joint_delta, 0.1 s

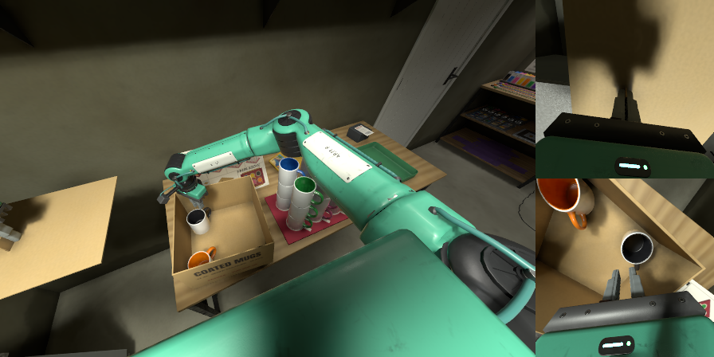R joints 85 2 -110 72 -89 70 -63, 605 81 197, 0 0 -100, 72 69 0, 17. L joints 89 74 -90 95 90 -90 23, 557 513 358, -1 0 -100, 2 -100 0, 2. Torso joints 815. Base. Head -22 48. Camera 130 -26 804, 62 -25 -75, -37 -93 0

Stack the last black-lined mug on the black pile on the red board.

R478494493482487482394500 L500500500500501500500498 B500500500
